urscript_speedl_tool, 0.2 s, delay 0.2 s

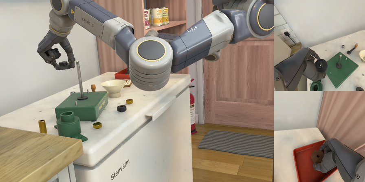R -65 339 1574, -35 93 -12, -33 0 94, 32, tips 14 15 124, 14 79 125, 6 45 63, -10 43 56, -22 41 51. L -248 154 926, 14 93 35, 93 0 -38, 30, tips 15 -16 124, 15 -77 126, 6 -45 63, -10 -43 56, -22 -41 51. Base. Camera 1208, -2 27 96, 100 8 0

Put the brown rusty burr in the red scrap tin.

speedl(in_tool([0.015, 0.000, -0.033, 0.00, 0.00, 0.00]), a=5) # right
rq_move(135) # right
set_thumb([0.001, -0.038, 0.000]) # right
set_index([0.000, 0.036, 0.000]) # right
set_middle([0.000, -0.003, 0.022]) # right
set_ring([0.001, -0.007, 0.011]) # right
set_little([0.001, -0.010, 0.012]) # right
speedl(in_tool([0.000, 0.000, 0.000, 0.00, 0.00, 0.00]), a=5) # left
rq_move(214) # left
set_thumb([0.000, 0.000, 0.000]) # left
set_index([0.000, 0.000, 0.000]) # left
set_middle([0.000, 0.000, 0.000]) # left
set_ring([0.000, 0.000, 0.000]) # left
set_little([0.000, 0.000, 0.000]) # left
set_base([0.000, 0.000, 0.00])
